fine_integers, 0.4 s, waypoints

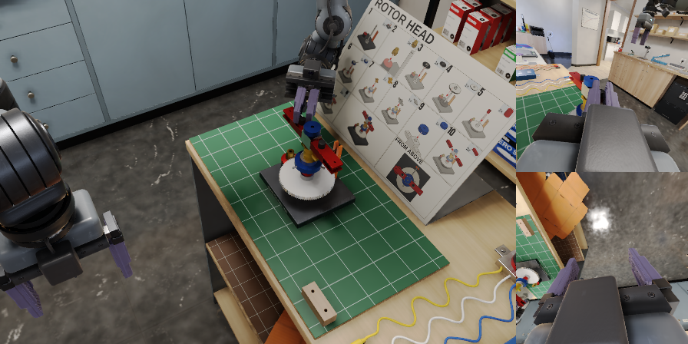R 313 -168 1127, 0 0 -100, 0 -100 0, 94. L 108 273 1037, 76 -65 4, -65 -76 0, 11. Base. Camera 644 -109 1619, -58 31 -75, 48 88 0
31305,-16813,112706,31416,-1,0,9400,10825,27290,103703,17711,-6553,18326,1147,0,0,0

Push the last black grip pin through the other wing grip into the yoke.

31307,-16811,112702,31416,-2,0,9400,10820,27298,103695,17716,-6553,18324,2347,-13,14,1
